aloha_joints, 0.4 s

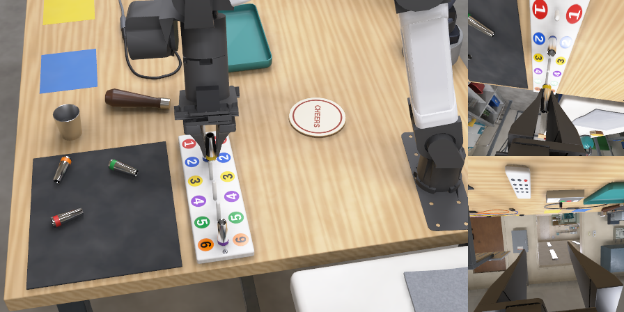R joints -41 -70 156 34 42 -31, 263 -327 140, 93 18 -32, -24 96 -14, 75. L joints 4 15 93 74 114 96, 396 307 90, 0 41 -91, -100 -3 -1, 15. Camera 374 1004 794, -1 -69 -72, -100 4 -3
[0.068, 0.259, 1.631, 1.287, 1.991, 1.677, 0.19, -0.708, -1.230, 2.715, 0.586, 0.732, -0.534, 1.00]

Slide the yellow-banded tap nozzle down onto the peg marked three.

[0.108, 0.265, 1.665, 1.247, 1.991, 1.676, 0.06, -0.708, -1.230, 2.715, 0.586, 0.732, -0.534, 1.00]
